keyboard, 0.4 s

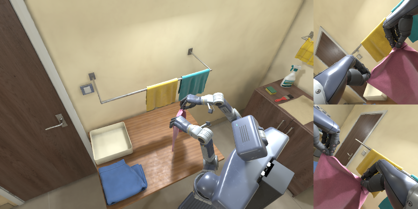R 176 923 864, -58 81 9, -79 -59 19, 0, tips 16 38 125, 22 52 126, 4 53 126, -13 47 122, -28 49 110. L 111 922 720, -45 81 38, 54 58 -61, 0, tips 17 -45 123, 22 -52 126, 5 -52 125, -12 -47 121, -28 -49 109. Base. Camera 2159, 0 72 70, 100 0 0

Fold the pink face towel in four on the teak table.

R> d9 f3 s2 L> d9 f3 s2
